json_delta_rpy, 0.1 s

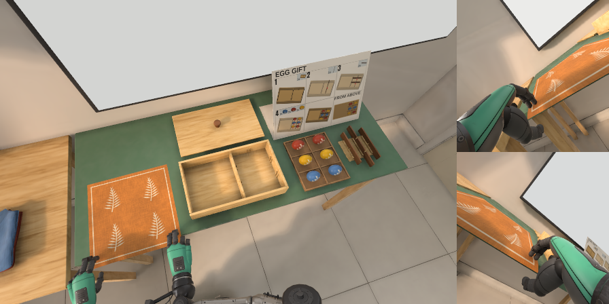R 467 -114 -2, 57 -4 -82, 82 -6 57, 44, tips 15 17 124, 24 76 125, 7 76 125, -10 40 66, -21 39 59. L 468 161 -2, 56 3 -83, -82 -6 -56, 44, tips 15 -18 124, 24 -76 125, 7 -76 125, -10 -40 67, -21 -39 59. Base. Camera 315 -253 909, 43 -15 -89, -30 -95 1

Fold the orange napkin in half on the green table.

{"right": {"position": {"x": 3.6, "y": -0.2, "z": -2.3}, "rotation": {"roll": -0.2, "pitch": -3.7, "yaw": 0.0}, "grip": 0.45}, "left": {"position": {"x": 3.8, "y": -0.2, "z": -2.1}, "rotation": {"roll": 0.5, "pitch": -3.7, "yaw": -0.2}}}
